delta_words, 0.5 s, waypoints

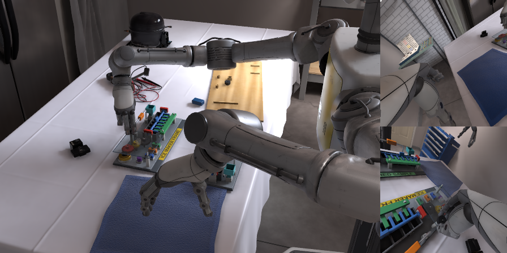R -211 804 1237, 0 100 0, 11 0 -99, 15, tips 16 35 134, 26 67 136, 7 66 135, -11 45 63. L -28 620 658, 0 100 0, 99 0 -15, 104, tips 9 10 133, 25 -112 135, 6 -113 135, -11 -113 131. Base. Camera 875, 0 54 84, 100 1 0

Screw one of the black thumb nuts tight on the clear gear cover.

R right 1 away 1 cw 33 close 15t502527489i498486495m499486494r500501497 L right 1 up 1 away 1 tipaway 0 B500500500
